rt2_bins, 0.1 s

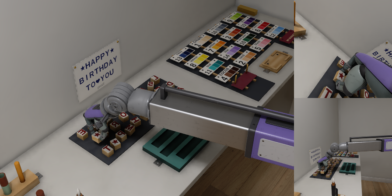R 823 312 855, 0 0 -100, 99 16 0, 8, tips 15 26 122, 16 66 123, 7 33 77, -8 29 70, -17 30 61. Base. Camera 38 776 1743, 58 -51 -64, -67 -74 -2

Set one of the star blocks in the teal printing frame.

0 117 117 131 128 128 128 255 128 128 128 128 128 128 128 128 127 128 128 127 128 128 128 128 128 128
